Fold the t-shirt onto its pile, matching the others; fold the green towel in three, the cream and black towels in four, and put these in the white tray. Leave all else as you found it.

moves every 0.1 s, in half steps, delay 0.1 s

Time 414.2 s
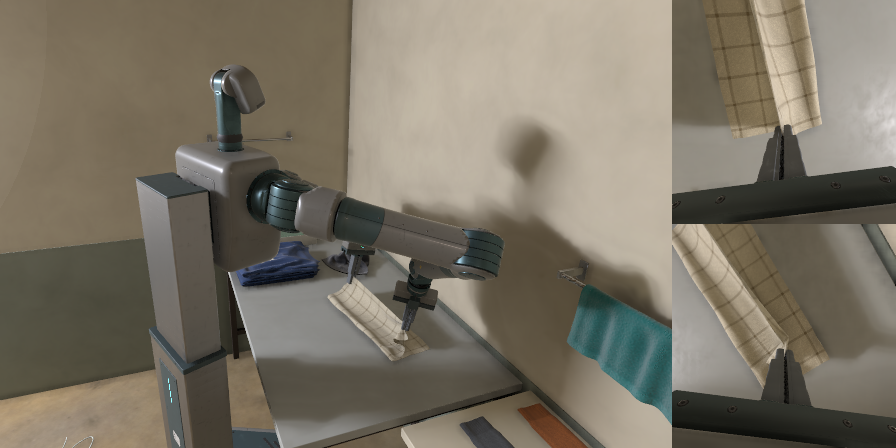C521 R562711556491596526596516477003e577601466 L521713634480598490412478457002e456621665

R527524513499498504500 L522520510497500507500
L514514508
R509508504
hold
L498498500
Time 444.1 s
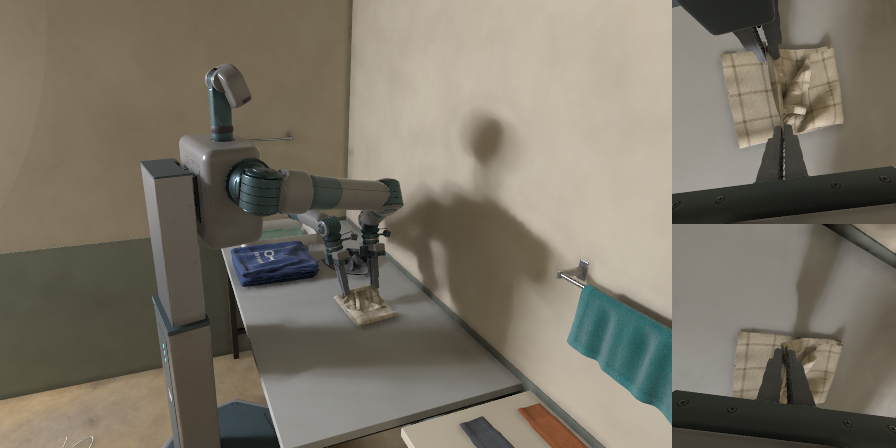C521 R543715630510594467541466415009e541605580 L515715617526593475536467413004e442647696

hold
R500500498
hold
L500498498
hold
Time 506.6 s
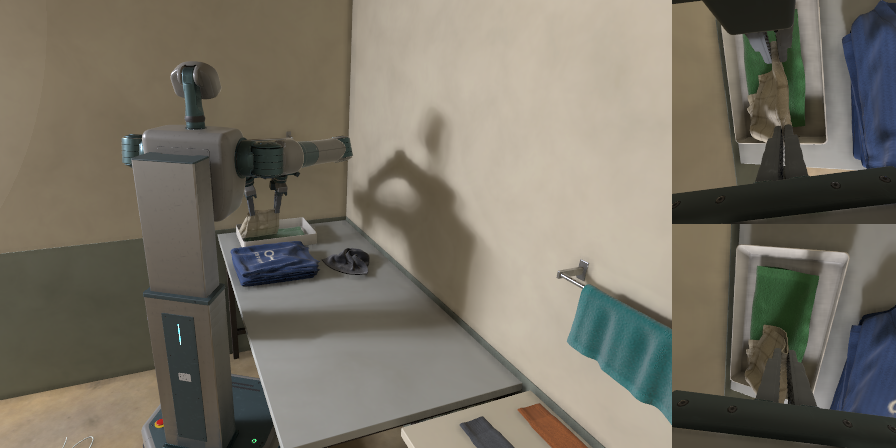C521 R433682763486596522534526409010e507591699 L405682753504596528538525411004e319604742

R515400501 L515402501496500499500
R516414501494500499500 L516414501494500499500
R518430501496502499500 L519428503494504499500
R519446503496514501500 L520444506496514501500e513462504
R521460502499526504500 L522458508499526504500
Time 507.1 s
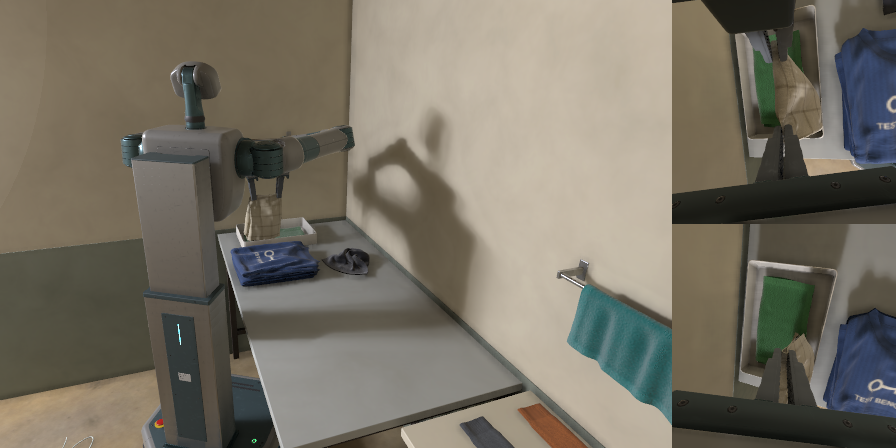C521 R436664764487597519534522409010e509580698 L408664753505597525538522410004e320594744

R522468500501536506500 L525468512501536506500
R526472495502540508500 L527474513501540506500
R531476492502540508500e521486482 L530476517501540506500
R532478488502540508500 L532478520501540506500
R532480488501538506500 L535480522501538506500
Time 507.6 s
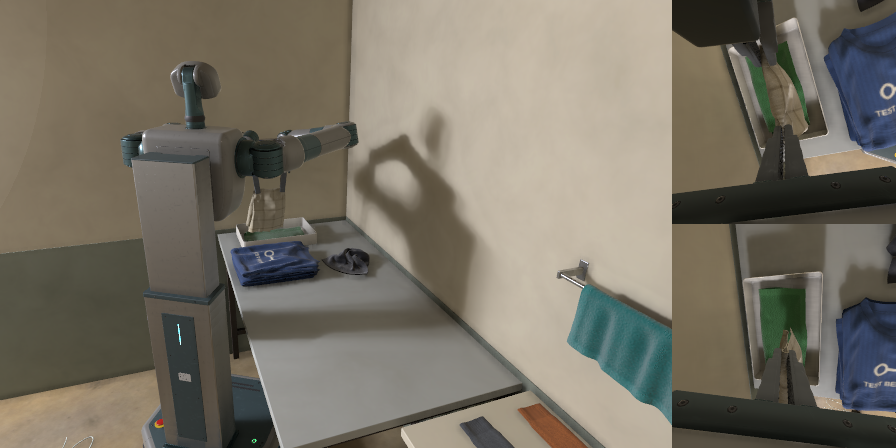C521 R442657764488597522509523403010e514575694 L414657757507597523513522403004e325587744

R534482485501536506500 L537482521501538506500
R534486485499534506500 L535484524503534506500
R534488485499532506500 L533486524503532506500
R532490484501530506500 L533488524503530506500
R532490484501528504500 L533490522503528506500
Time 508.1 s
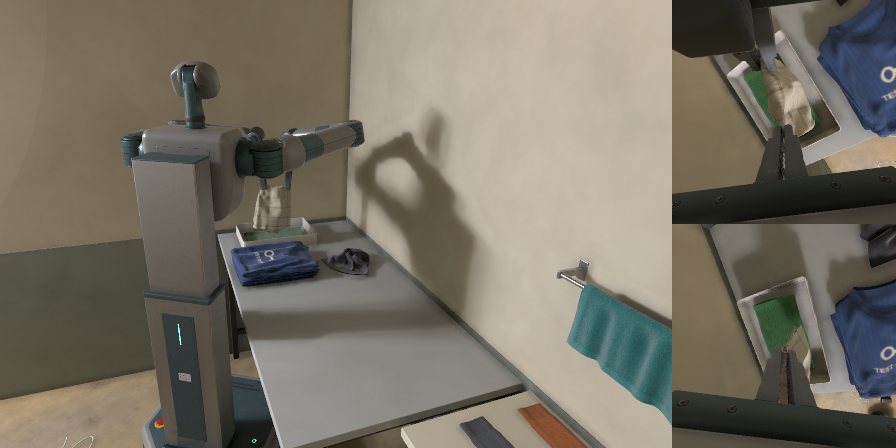C521 R448654762489596524486523404010e518574690 L421654761508597522490523403004e330585744

R530492484501526504500 L533492522501526504500
R530494484501526504500 L530494521501524504500
R528494487501524504500 L526494521501524504500
R526496487501522504500 L526496519503522504500
R526496485501520504500 L524496518503522504500
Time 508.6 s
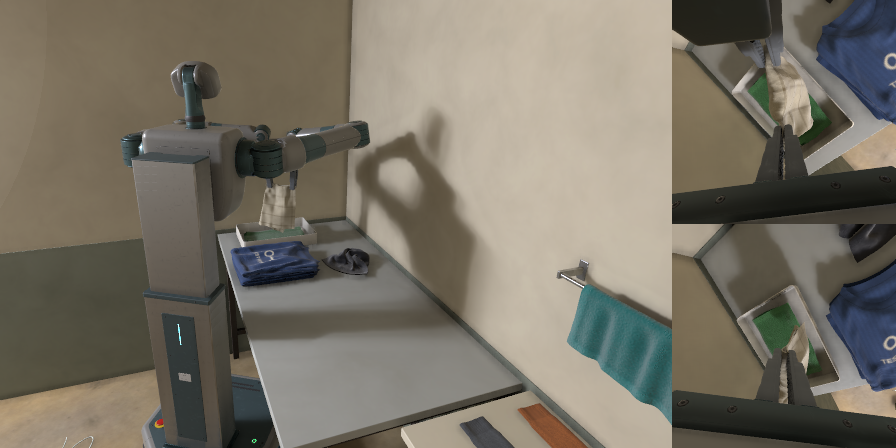C521 R455653759491596527468523408010e523574685 L427653766509597521472523407004e336584744

R522496486501518504500 L523496516502518502500
R516496489500514502500 L516496511500514502500
hold
hold
R498498498
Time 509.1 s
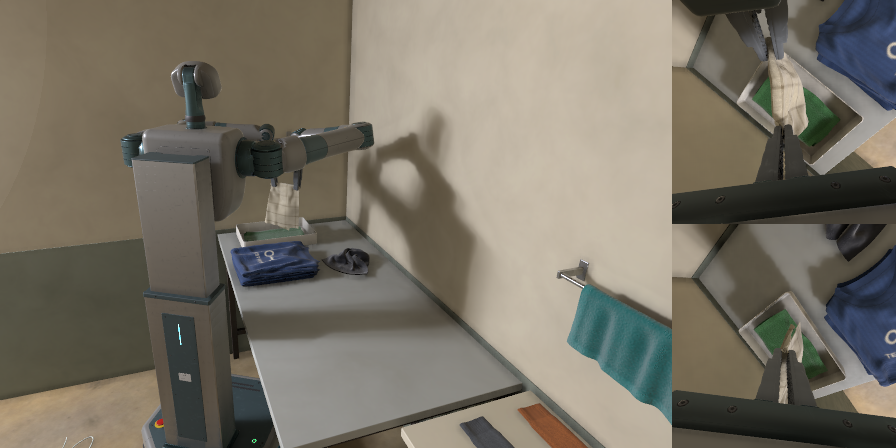C521 R459652757492596528457522412010e527575681 L432652769509597521460522411004e341584744

L498498498
hold
hold
hold
hold
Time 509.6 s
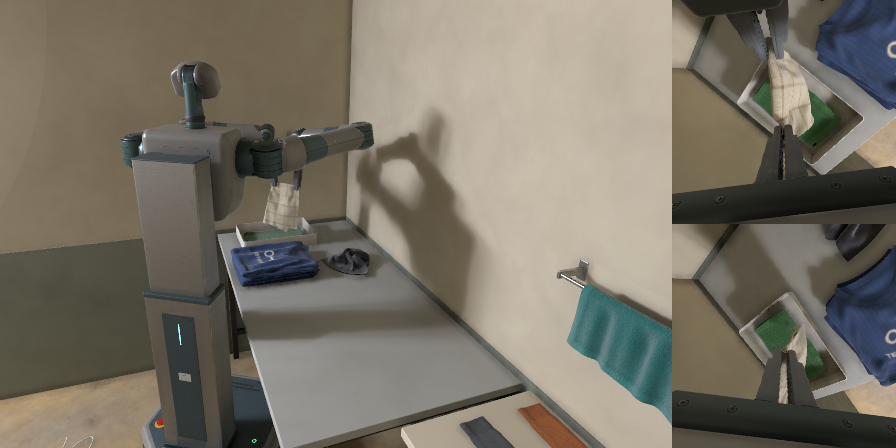C521 R459653757492596528457522413010e527575681 L432652769509597521460523411004e341584744

hold
hold
hold
hold
hold
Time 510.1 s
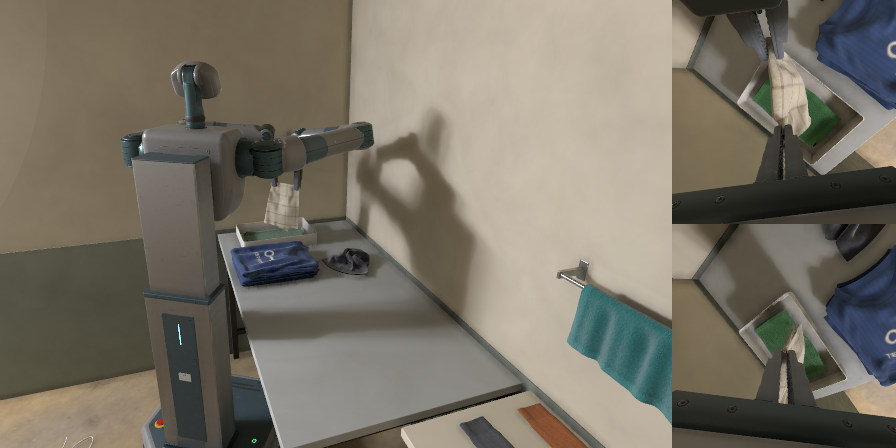C521 R459653757492596528457522413010e527575681 L432652769509597521460523411004e341584744

hold
hold
hold
hold
hold
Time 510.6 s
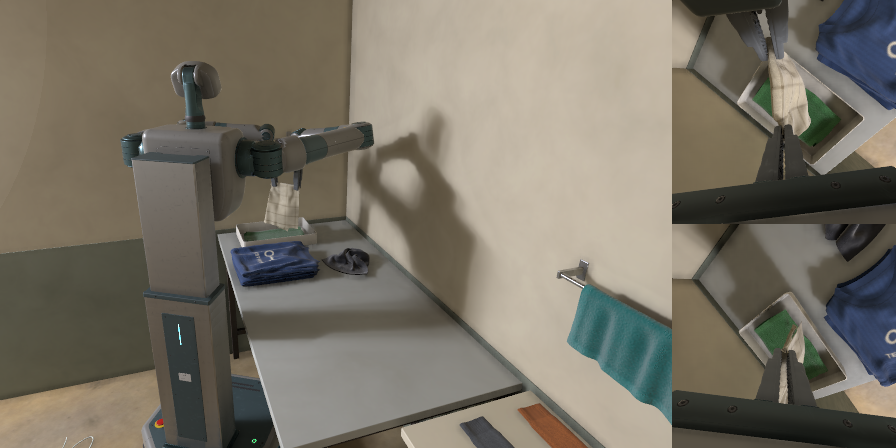C521 R459653757492596528457522413010e527575681 L432652769509597521460523411004e341584744

hold
hold
hold
hold
hold
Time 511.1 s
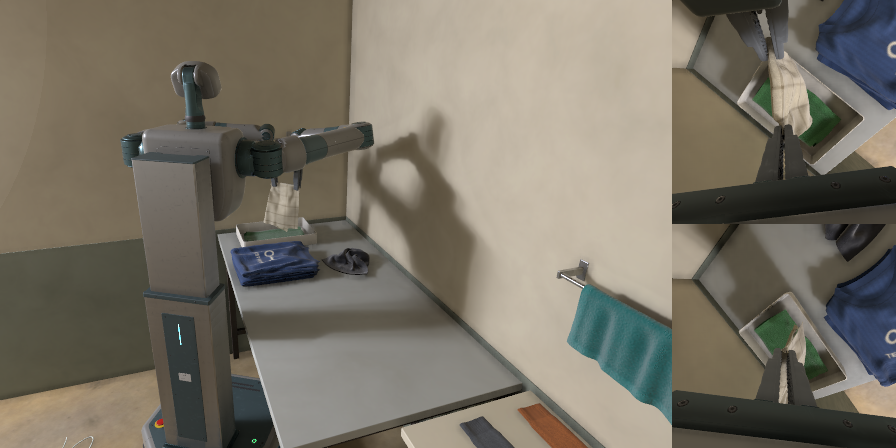C521 R459653757492596528457522413010e527575681 L432652769509597521460523411004e341584744

B502498495
B508494482
B514491470
B515490468
B510493479
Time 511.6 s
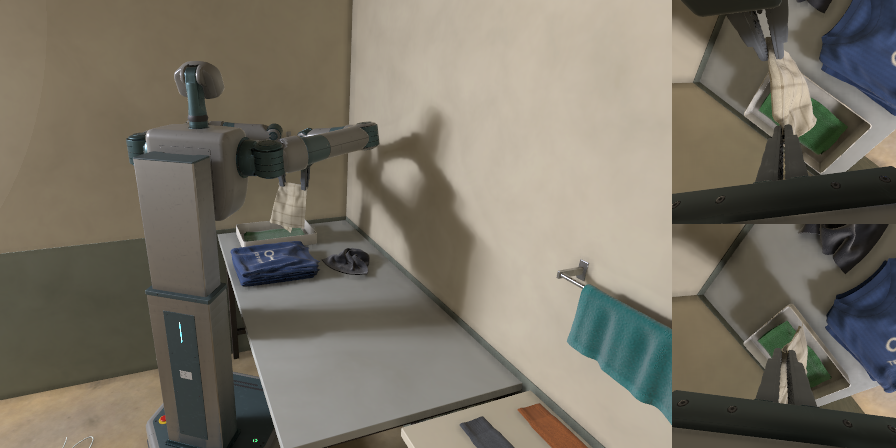C521 R471652755494596529451522416010e533575677 L445652769511597520455523414004e351584748

hold
hold
hold
hold
hold
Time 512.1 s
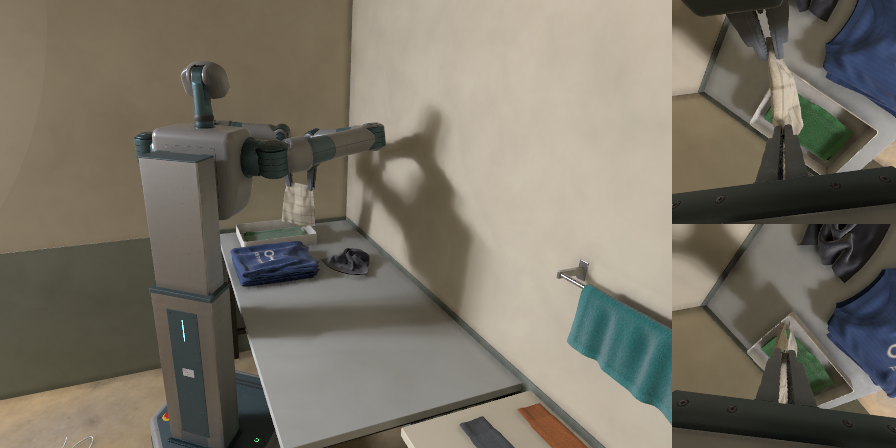C521 R476652754495596529450523417010e537574673 L449652769511597520453523415004e357583751

hold
hold
hold
hold
hold
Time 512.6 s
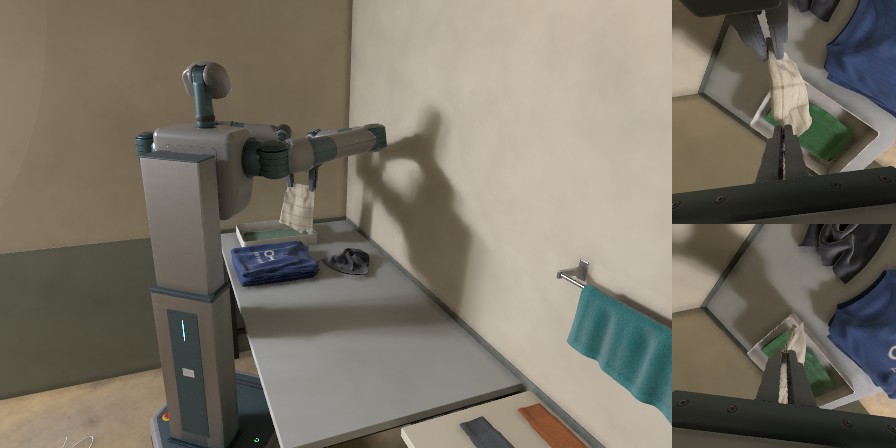C521 R477653755494596529449522417010e538575673 L451653769511597520453522415004e358584751

hold
hold
hold
hold
hold
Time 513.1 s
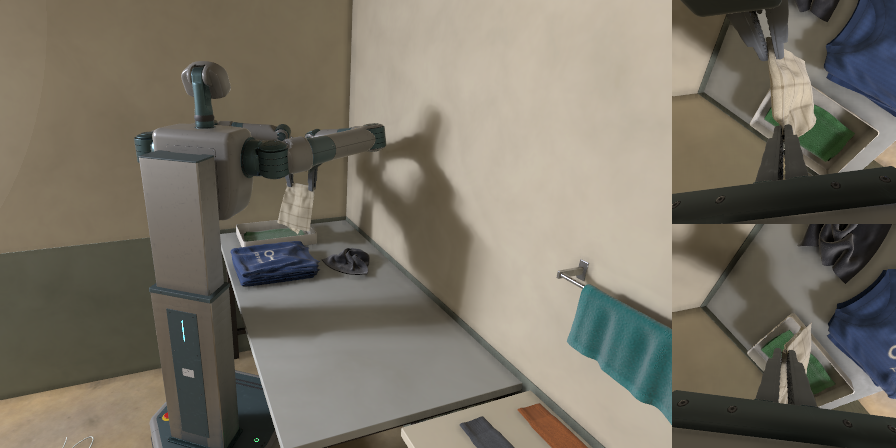C521 R477653755494596529449522417010e537575673 L451653769511597520453523415004e358584751

hold
hold
R500496500502506500500 L509498504502506500500
R505496503504512499500 L522498510504512499500
R509498504506518499500 L533498514506518499500
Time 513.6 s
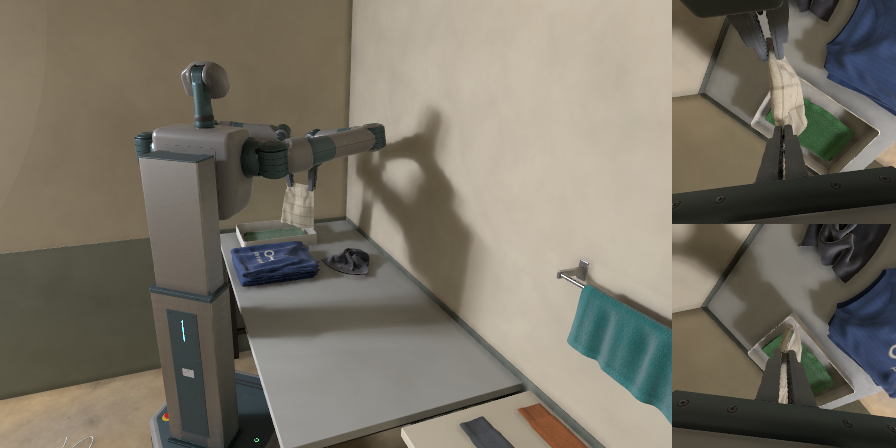C521 R477652755495595529448523418010e537575673 L452652769511597520452523416004e358584751

R513498506506522501500 L538498517506522501500
R513498506506526501500 L539496523506524501500
R514498508506528501500 L544496526508526500500
R516498511508532500500 L547498532510530498500
R517498513510534500500 L550498537510534498500
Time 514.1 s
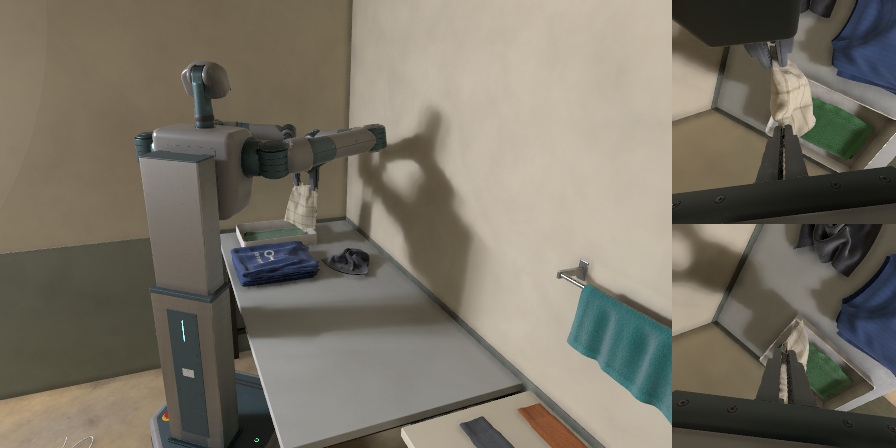C521 R480652756500594534435525428010e538575672 L460652774514597522439526425004e365584750

R519498517510538500500 L551498543510536500500
R520498519512540500500 L550498547512538500500
R521498523512542500500 L548498550512540500500
R521498523512544500500e487504519 L545498553514542499500
R519498525512544500500e481504526 L538498552514542499500
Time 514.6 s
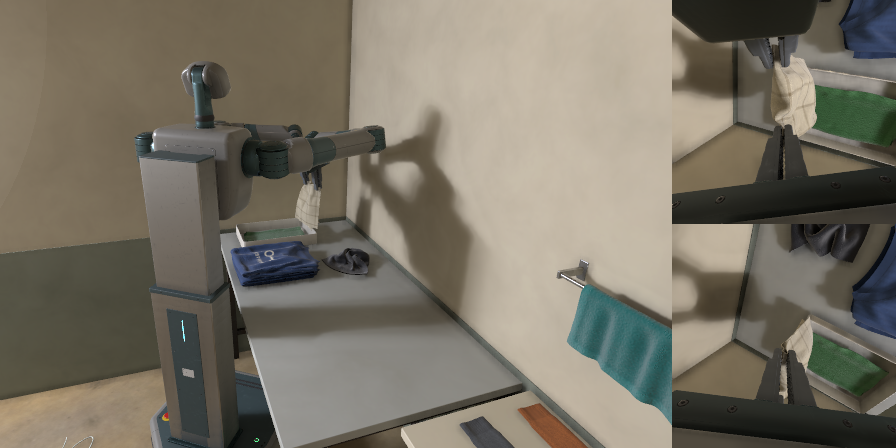C521 R485653760509591539419530450010e537577673 L471653783520595524422530445004e373585747

R519500525512542500500e481506526 L534500550514540497500
R518504529512534498500 L528504552512532498500
R514510532509524496500 L522510551511524496500
R509520537507516495500 L515520548509516494500
R506530542507510495500 L509530549509510494500
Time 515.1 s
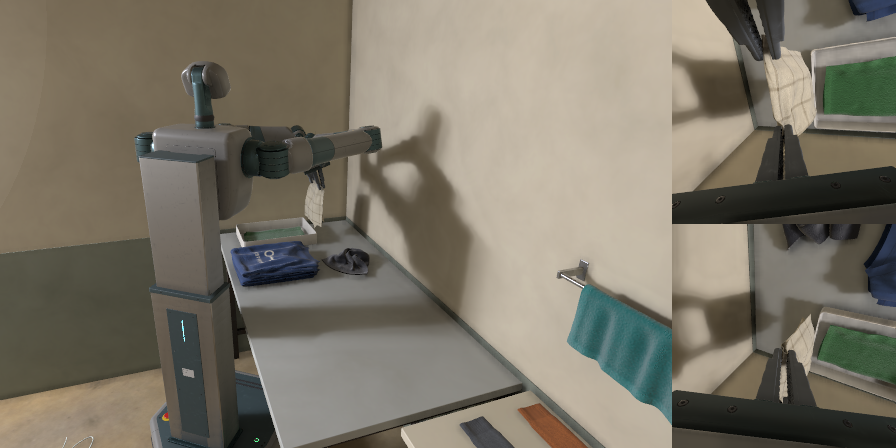C521 R489654767521588542409534475010e533578679 L478655795527593526412535469004e380589744

R502534544507506495500 L505534546507506495500
R500536545507506495500 L502536542507504495500
R500534541 L501534538
R499530537506504497500 L499530535505502495500
R499520525 L496520523
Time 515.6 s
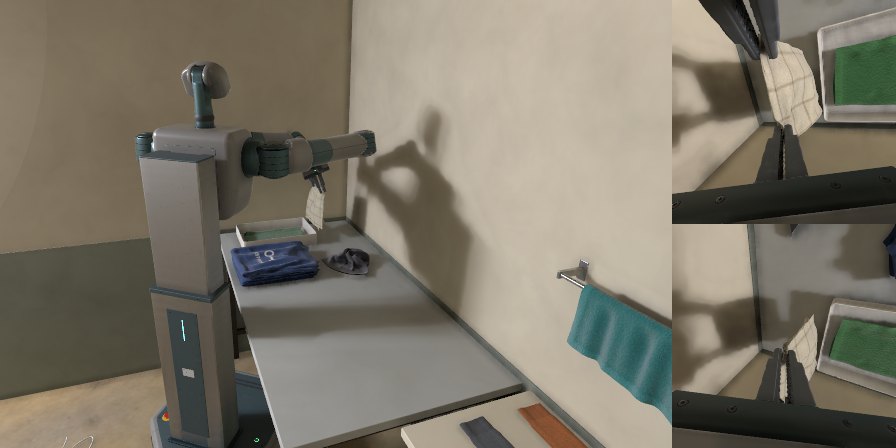C521 R490661775525586544409537479010e529583684 L479661803531591528412539473004e383593742

hold
hold
L497498496502500500500
hold
L497498496
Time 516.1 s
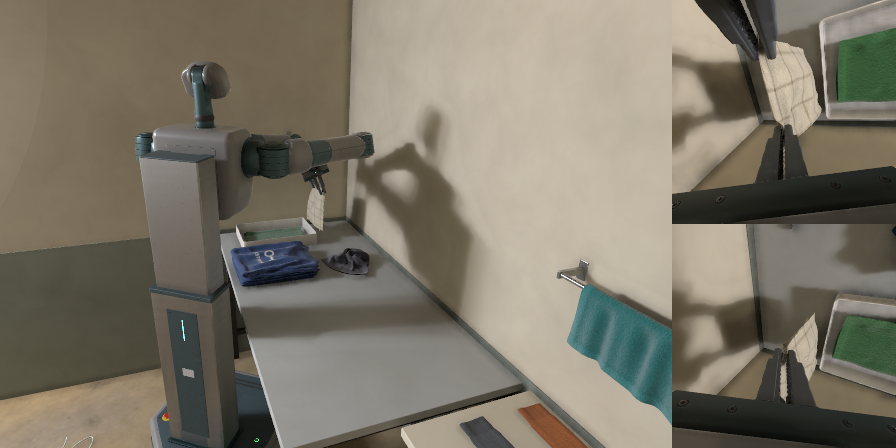C521 R490663778526585546409538481010e528585686 L479664806532590530412540474004e384596742

hold
hold
R496498499 L495496497
R494498499
L493496497
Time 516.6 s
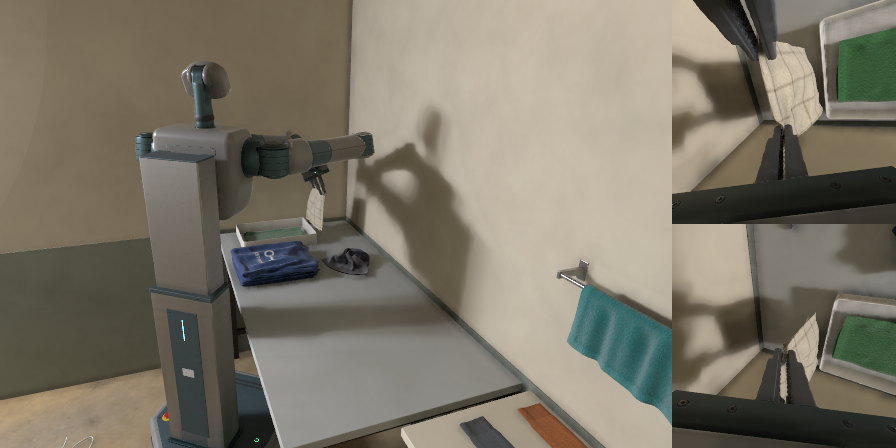C521 R490664778526585545409538481010e528585686 L479664806532590530412540474004e384596742

hold
hold
hold
hold
hold
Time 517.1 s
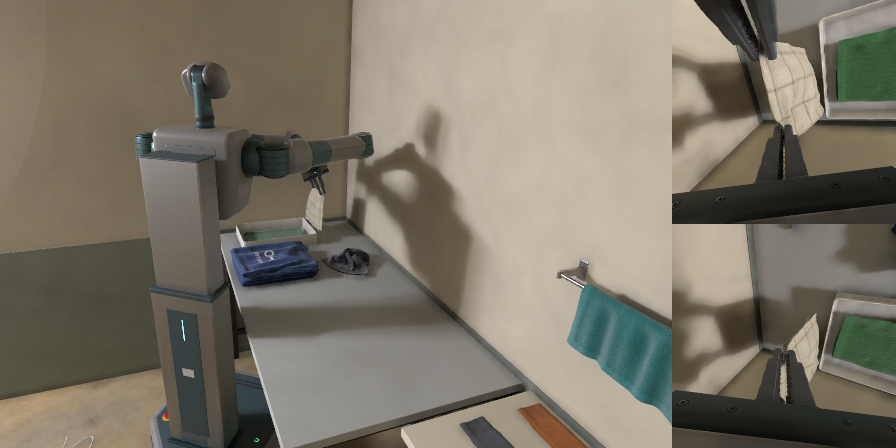C521 R489664778526585545409538481010e527585686 L479664806532590530412540474004e384596742

hold
R495506495500500498500 L495506493500500498500
R493516493499502496500 L492516491499502496500
R490524492 L488524490e484514503
R486528492499502494500 L486528489499502494500
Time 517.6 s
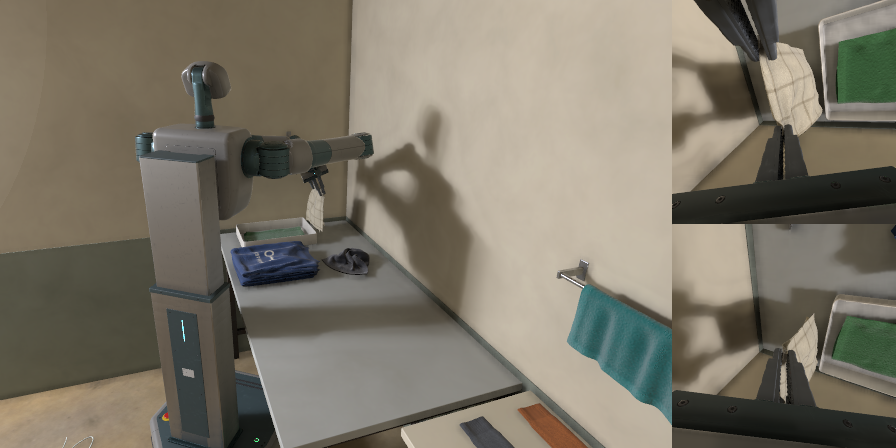C521 R489665777527585545410538481010e527586686 L479665805533590529412541474004e383596742

R484528491499502494500e481514518 L480530490499500494500
R480528490499502494500e476512523 L479528488499500494500
R475526488497502494500 L471528487499502494500
R469526488497502494500 L467526486497502494500
R459526486497500494500 L456524484497502494500
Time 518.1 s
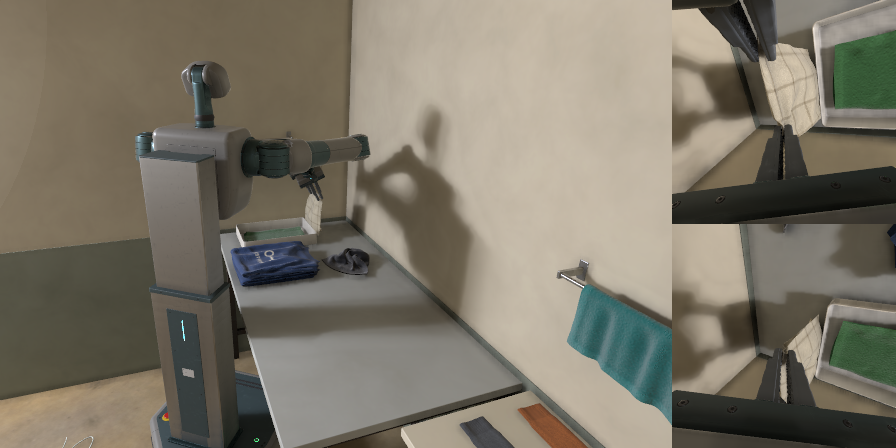C521 R486671776531585544411542482010e524588689 L475671803537589528414544474004e376599745

R450524483497500494500 L450524483495500493500
R443524480497500493500 L441524481495500493500
R437524479495502493500 L439524479495500493500
R435524478495502493500 L435524478495502493500
R435526478495502493500 L435528478495502493500
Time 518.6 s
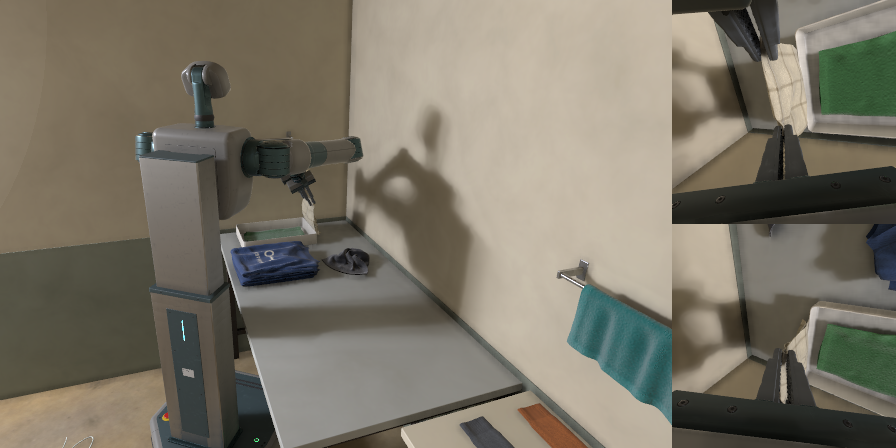C521 R476677773534584541413545481010e517591695 L465677800540588526416547473004e362604749

R437528479495502493500 L437530478495500493500
R441530479 L441530479495500493500
R445530480495502495500 L443530478495500493500
R448530482495500495500 L447528480e443520501
R450528481495500495500 L452526483495500495500e451520499
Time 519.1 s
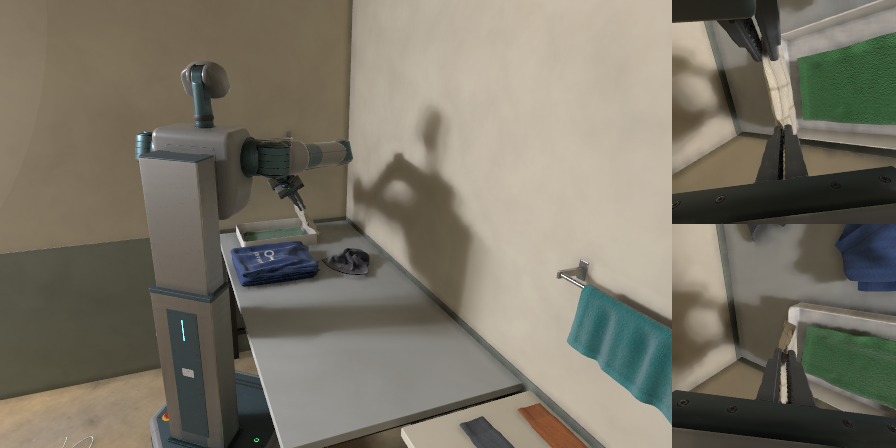C521 R464683769539584538414548481010e507596701 L453683796545586523418550472004e346609750

R454526482497500494500 L454526482495500495500e455518498
R460524483497500494500 L456526484495500495500
R463522487497500494500 L461522485
R467520486 L465520486497502496500
R469518488497502496500 L469518488497502496500
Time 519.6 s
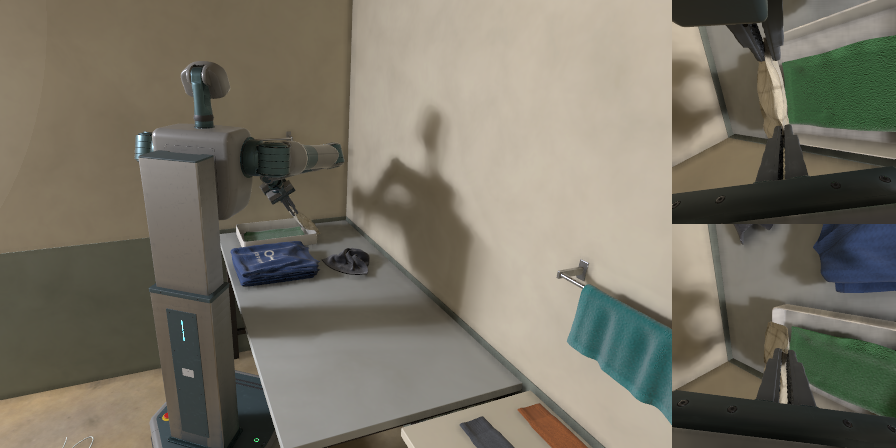C521 R455688766542584536416551479010e499600706 L444688794548586520420552470004e335612750

R471516489497502496500 L473516487497500496500
R474514491 L475514488497500496500
R482510491 L482508491
L491504494
hold
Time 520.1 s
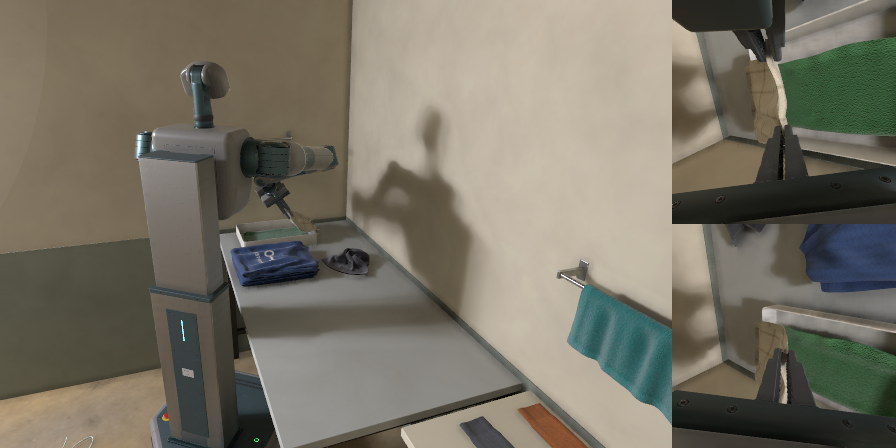C521 R450691764544583534417552479010e493604708 L439692792550585519421553470004e329615749

hold
hold
hold
hold
hold
